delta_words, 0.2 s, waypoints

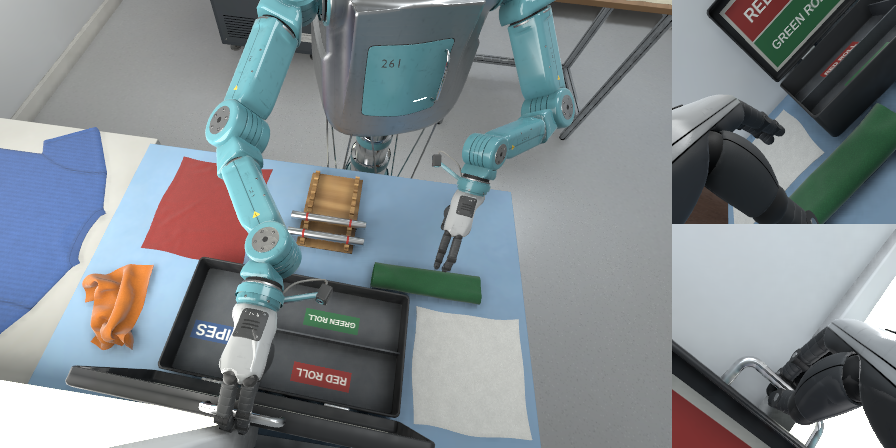R -101 491 -20, -15 57 -81, -11 -82 -56, 0, tips 14 45 122, 20 51 124, 4 47 122. L 266 706 320, -6 98 -21, 28 21 94, 96, tips 15 12 123, 21 -105 125, 4 -106 125. Base. Camera 1683, 3 89 46, 100 -3 0

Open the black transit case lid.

R up 1 near 3 tipaway 0t505526486i500481490m501498499 L down 1 near 1t500500500i500498500m500500500 B500500500
